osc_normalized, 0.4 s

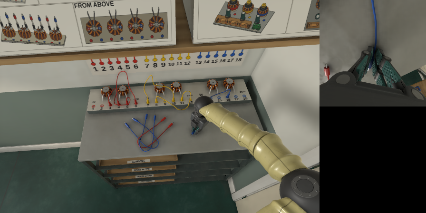R 792 -314 20, 0 0 -100, -61 -79 0, 11. Base. Camera 302 -233 965, 53 13 -84, 20 -98 -3

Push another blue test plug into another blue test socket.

[0.064, -0.043, 0.435, 0.013, -0.196, -0.001, 0.88, 0.000, 0.000, 0.000]
